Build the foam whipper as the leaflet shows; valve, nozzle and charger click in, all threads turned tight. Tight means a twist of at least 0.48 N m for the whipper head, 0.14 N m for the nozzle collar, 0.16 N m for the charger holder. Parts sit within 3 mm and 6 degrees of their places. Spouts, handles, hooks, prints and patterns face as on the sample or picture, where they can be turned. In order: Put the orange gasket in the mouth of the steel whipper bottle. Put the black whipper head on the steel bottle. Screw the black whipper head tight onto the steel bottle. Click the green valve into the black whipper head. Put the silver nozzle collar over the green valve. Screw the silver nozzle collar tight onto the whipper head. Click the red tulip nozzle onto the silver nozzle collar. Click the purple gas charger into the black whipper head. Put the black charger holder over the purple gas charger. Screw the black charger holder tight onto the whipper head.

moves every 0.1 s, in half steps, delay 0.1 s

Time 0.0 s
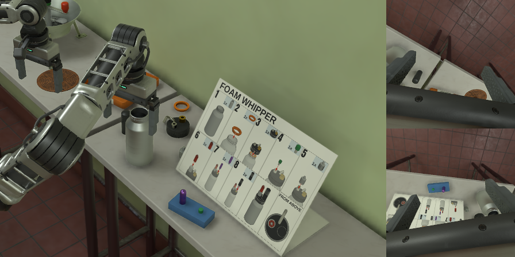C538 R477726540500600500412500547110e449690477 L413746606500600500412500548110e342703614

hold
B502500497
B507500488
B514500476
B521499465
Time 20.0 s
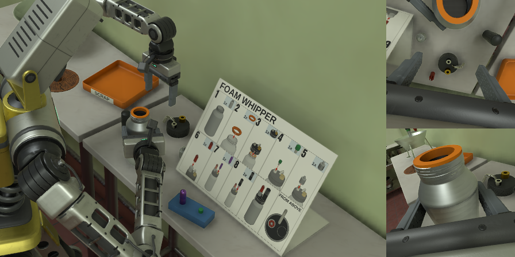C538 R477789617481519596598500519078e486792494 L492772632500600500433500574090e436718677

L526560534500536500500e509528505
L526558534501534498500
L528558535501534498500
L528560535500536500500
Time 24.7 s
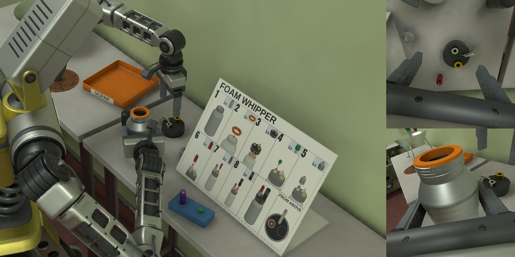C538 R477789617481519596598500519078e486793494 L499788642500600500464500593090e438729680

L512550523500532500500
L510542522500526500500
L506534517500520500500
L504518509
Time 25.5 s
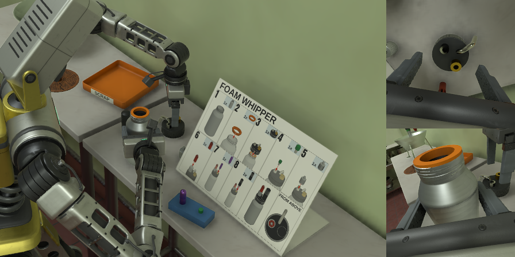C538 R477789617481519596598500519078e486793494 L501800648500600500488500599090e438735681

L501524498501498498500e500502500
L500536500
L500540500
L500540500
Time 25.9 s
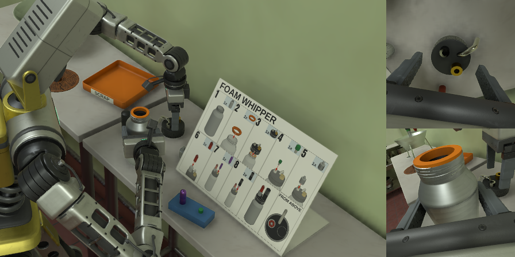C538 R477789617481519596598500519078e486793494 L502804648500600500488500599090e439736680

L500532500
L500522500
L500512500
L500506500
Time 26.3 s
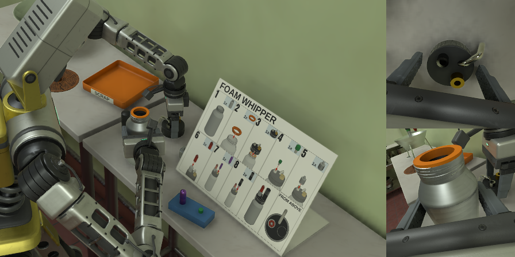C538 R477789617481519596598500519078e486793494 L502812648500600500487500599090e440739680

hold
hold
L500500500500500500472
hold
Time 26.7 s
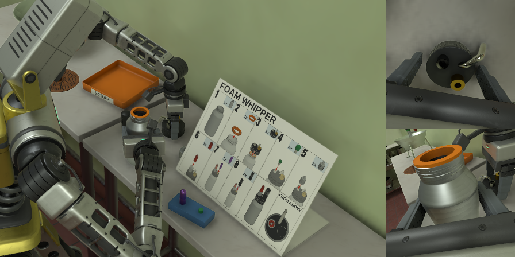C538 R477789617481519596598500519078e486793494 L501812648500600500487500599090e440740680

hold
hold
L500492500
L500478500
L499462497500498500500
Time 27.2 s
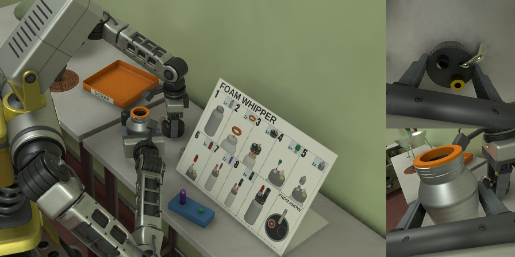C538 R477789617481519596598500519078e486793494 L501812648500600500487500599070e439739680

L496450491500492500500
L490438485500484500500e494464499
L484426476500474500500
L480420472500468500500
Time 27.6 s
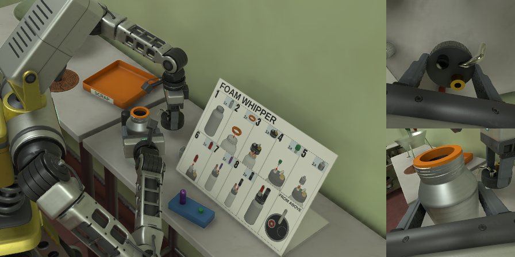C538 R477789617481519596598500519078e486793494 L500801646500600500481500598070e438734680

L477418468499466502500
L477418468499464502500
L478418466500464500500
L478420466500466500500e493456489
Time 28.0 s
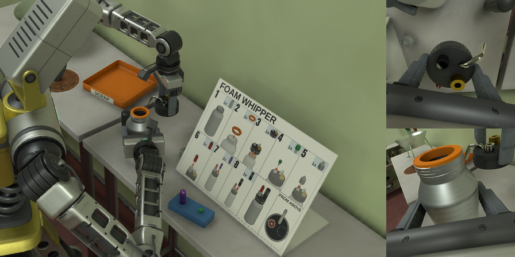C538 R477789618481519596598500519078e486793494 L496784639500600500456500590070e436726680

L477424465500466500500e492454486
L472436458500466500500e495460485
L465456449500466500500e498468485
L464474446498468499500e499474486
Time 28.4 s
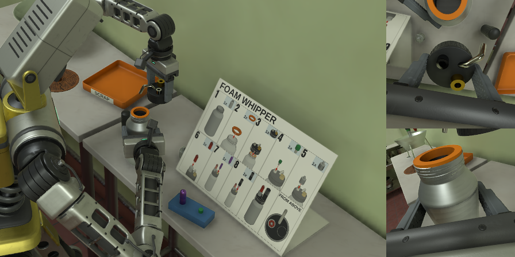C538 R477789618481519596598500519078e486793494 L490767631500600501434500575070e435717677

L467490450497472501500e503480488
L477498465499482502500
L490500485
L498500496500498500500
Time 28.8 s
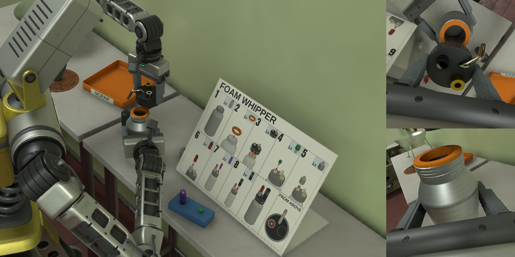C538 R477789618481519596598500519078e486792494 L483764621500600500421500561070e435712674

hold
hold
L489502487
L481504473
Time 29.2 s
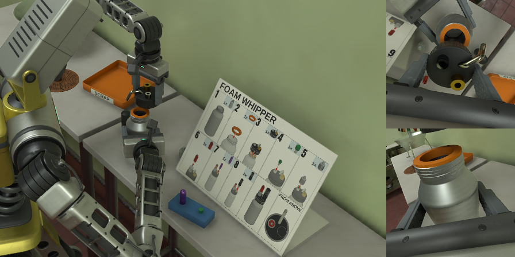C538 R477789618481519596598500519078e486792494 L483764620500600500420500560070e435712674

L479508469
L480512474
L488516486
L497518493
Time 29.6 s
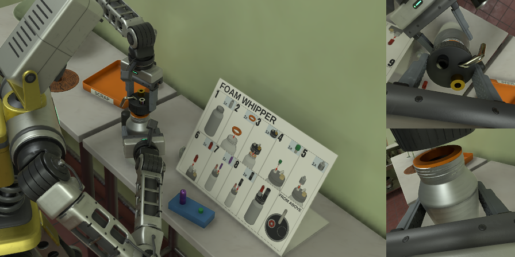C538 R477789618481519596598500519078e486792494 L479766614500600500420500560070e436711673

L499520497
L498518499
L500514500
L500512500500508500500
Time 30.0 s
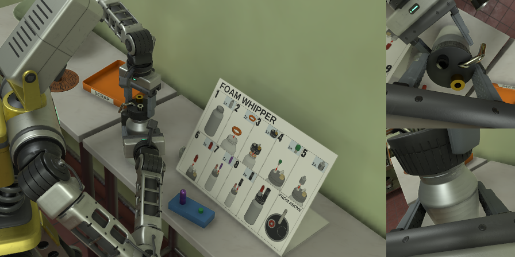C538 R477789618481519596598500519078e486792494 L478770613500600500420500560070e437713673

L500498500500500500500
hold
hold
hold
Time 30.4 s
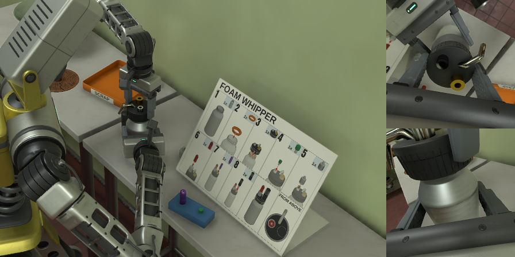C538 R477789617481518596598500519078e486792494 L478771614500600501420500560070e438713673

hold
L500498500500542500500
L500500500500586500500
L500504500500600500500e506520506
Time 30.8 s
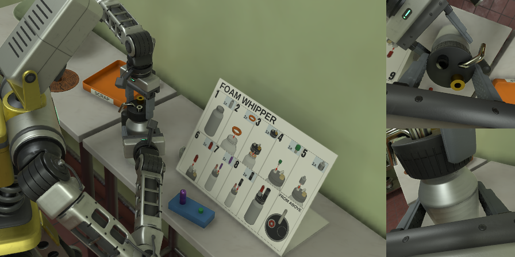C538 R477789617481518596598500519078e486792494 L478771614500600501435500576070e438714673

L500502500500600500500
L500502500500602500500
L500502500502602501500
L500502500502602501500e508516502
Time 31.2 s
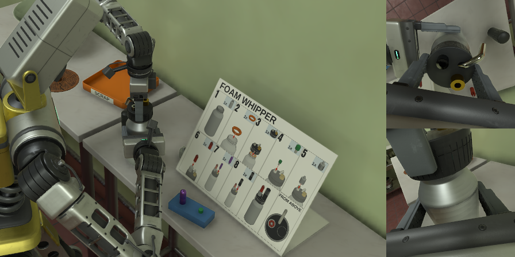C538 R477789617482518597598500519078e486793494 L478772614501600500507500600070e439719675

L500502500502602501500
L500502500502602501500
L500502500502602501500e507514500
L500502500502602501500
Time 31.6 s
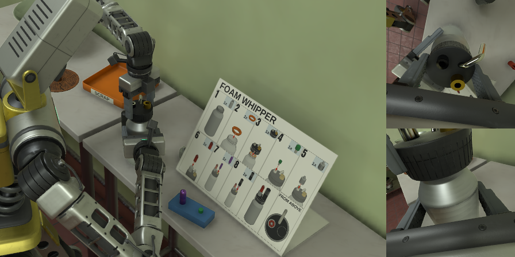C538 R477789617482518597598500519078e486792493 L478772614501600500581500559070e441724676

L500502500502602501500
L500502500502602501500e508514498
L500502500502602501500
L500502500502602501500
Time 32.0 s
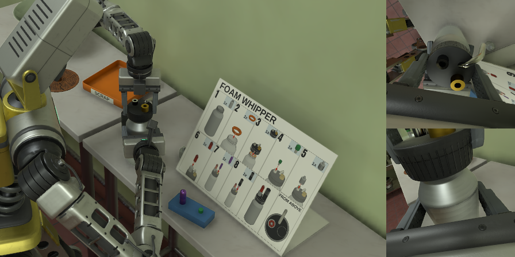C538 R477789617482518597598500519078e486792493 L478772614500600500600500496070e442727676

L500502500502602501500
L500502500502602501500e507510497
L500502500503602499500
L498502499503602499500
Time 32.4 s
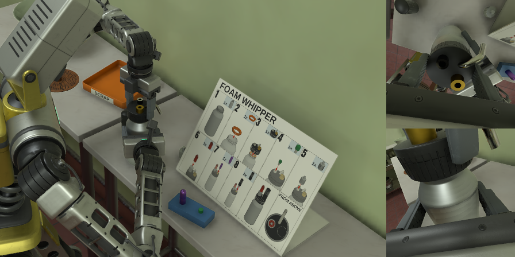C538 R477789617482518597598500519078e486792493 L478772614500600500568500427070e443730676

L500500500503602499500
L500500500503602499500e504504498
L500500500503602499500e498488499
L500498500503602499500e497488501
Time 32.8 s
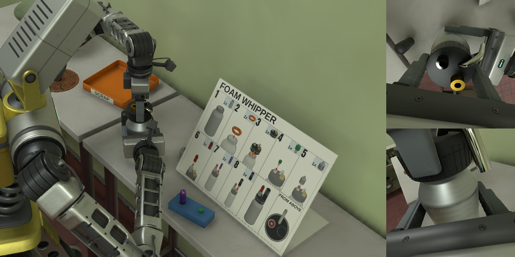C538 R477789617481518597598500519078e486793493 L478772614500600500498500400070e444733675

L500498500503602499500
L500498500503602499500
L500498500503594499500
R500500500 L500498500501558498500e500500500
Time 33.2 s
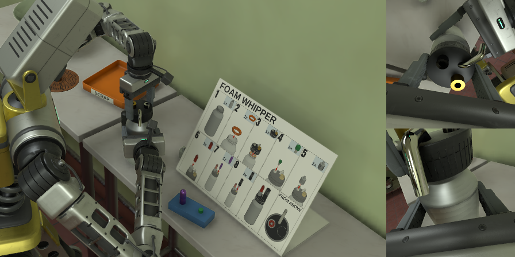C538 R477789617481518597598500519078e486793493 L478772614500600500429500430070e445734675

L500498500501520498500
hold
hold
L500498500500502500518
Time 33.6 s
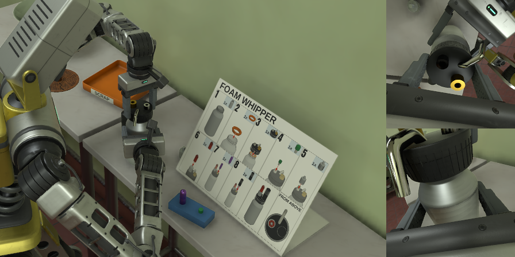C538 R477789617482518597598499519078e486792494 L478772614500600500418500442070e445734675

hold
hold
hold
L500488500
L500464500
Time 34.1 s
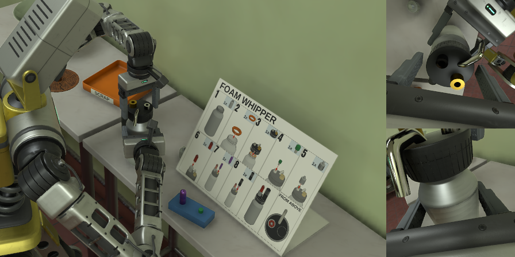C538 R477789617481519597598500519078e486792494 L478771614500600500418500443088e445733675

L500454500
L500460500
L500474500500474500500
L500488500498430499500
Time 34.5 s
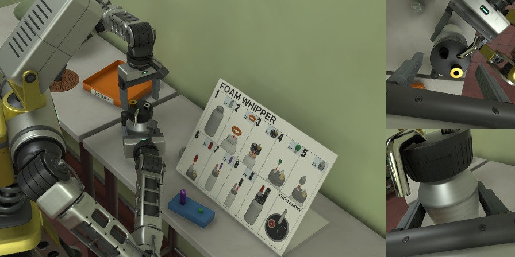C538 R477789617481519597598500519078e486792494 L478764614500600500418500443088e445730674

L500498500500400500500e486472503
L500500500500392500500e478452501
L500500500500392500500
L497500501500392500500e486474501
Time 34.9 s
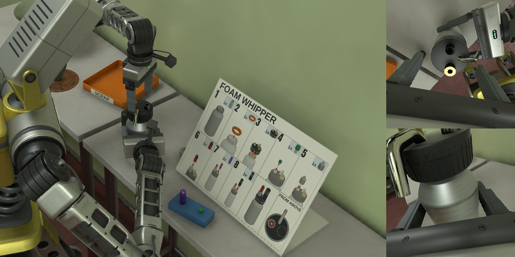C538 R477789617481519597598500519078e486792494 L478762613500600500470500405088e443723674

L500500500500390500500
L500498500500390500500e489476498
L500500500500390500500
L500500500500390500500
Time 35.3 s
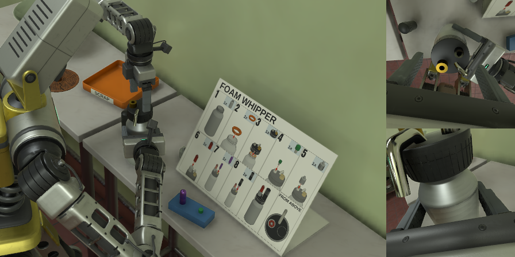C538 R477789617481519596598500519078e486792494 L478762614500600500550500414088e440718674

L500500500500392500500e486476496
L500500500500392500500
L498500499500390500500
L500500500500390500500
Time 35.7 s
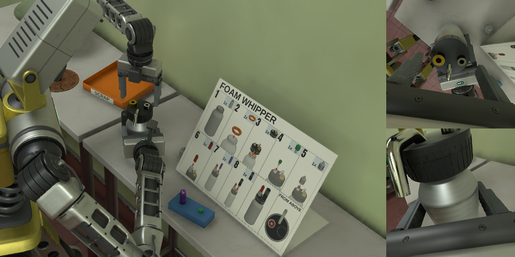C538 R477789617481519596598500519078e486793494 L478762614500600500598500479088e438713673

L500500500500392500500
L500500500500392500500
L500500500500390500500e488474493
L500500500500390500500
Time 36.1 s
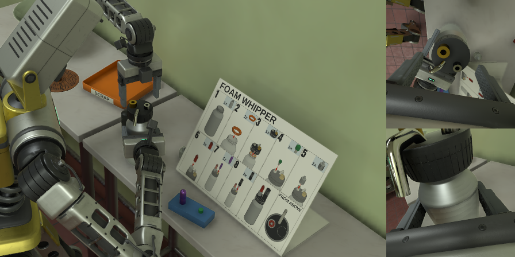C538 R477789617481519596598500519078e486792494 L478762614500600500575500566088e435708671

L500500500500392500500e485472491
L500500500500392500500
L500498500500390500500
L500500500500390500500e485472486
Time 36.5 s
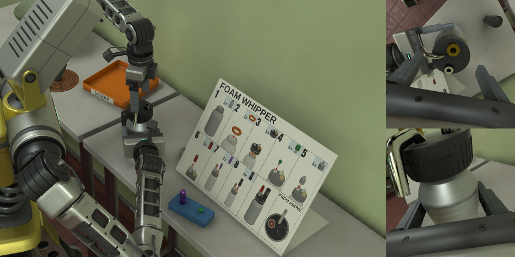C538 R477789617481519596598500519078e486792494 L478762614500600500512500599088e433704670

L500500500498392499500
L498500499498392499500e482470483
L500500500500390500500
L500498500500390500500e484468476
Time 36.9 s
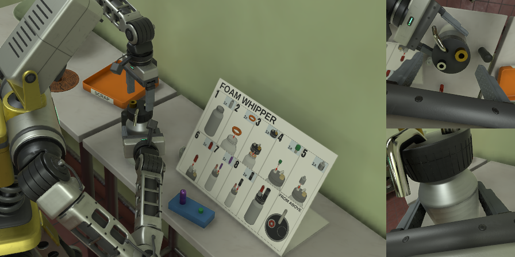C538 R477789617481519596598500519078e486792494 L478762614500600500434501576088e430697666

L500500500500392500500
L497500501500392500500
L500510500500416500500
L500528500500460500500
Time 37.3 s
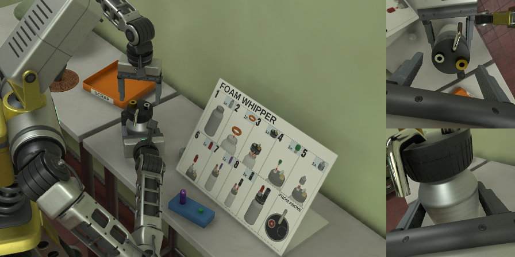C538 R477789617481519596598500519078e486792494 L478762614500600500400500502088e426691661

L500540500
L500540500
L500530500
L500516500
